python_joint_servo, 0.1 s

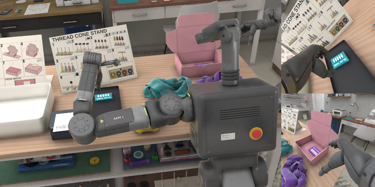R joints 128 59 -94 79 133 -62 0, 610 -243 175, -15 56 -81, 89 43 14, 96, tips 15 -12 123, 21 104 125, 4 107 125, -13 107 122, -28 104 102. L joints 137 101 -91 113 83 -82 14, 431 508 84, -1 6 -100, -100 -7 1, 59, tips 15 -10 124, 21 -84 125, 4 -84 125, -13 -84 121, -28 -87 109. Torso joints 101. Base. Camera -812 390 856, 83 -5 -56, -10 -99 -5
right.servo_j([2.238, 1.027, -1.633, 1.376, 2.330, -1.085, 0.008])
right.gripper.move(0.096)
right.move_thumb(0.015, -0.012, 0.123)
right.move_index(0.021, 0.104, 0.125)
right.move_middle(0.004, 0.107, 0.125)
right.move_ring(-0.013, 0.107, 0.122)
right.move_little(-0.028, 0.104, 0.102)
left.servo_j([2.388, 1.756, -1.597, 1.971, 1.447, -1.439, 0.246])
left.gripper.move(0.059)
left.move_thumb(0.015, -0.010, 0.124)
left.move_index(0.021, -0.084, 0.125)
left.move_middle(0.004, -0.084, 0.125)
left.move_ring(-0.013, -0.084, 0.121)
left.move_little(-0.028, -0.087, 0.109)
torso.move(0.101)
base.move(0.000, 0.000, 0.000)

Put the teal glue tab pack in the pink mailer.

right.move_index(0.021, 0.106, 0.125)
right.move_little(-0.029, 0.104, 0.102)
left.servo_j([2.372, 1.756, -1.613, 1.984, 1.435, -1.410, 0.263])
left.gripper.move(0.060)
left.move_thumb(0.015, -0.009, 0.124)
left.move_little(-0.027, -0.086, 0.109)
